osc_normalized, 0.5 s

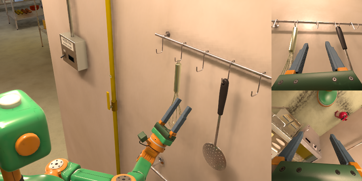R 338 -183 1354, 0 0 -100, 0 100 0, 80. L 446 399 1432, 51 34 79, 56 -83 0, 50. Camera 420 -454 1954, -13 87 -48, 99 14 -2

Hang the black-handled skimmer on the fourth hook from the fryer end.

[-0.006, 0.000, 0.002, 0.000, 0.000, 0.000, -1.00, 0.429, -0.410, -0.133, 0.037, -0.069, 0.215, -0.25]
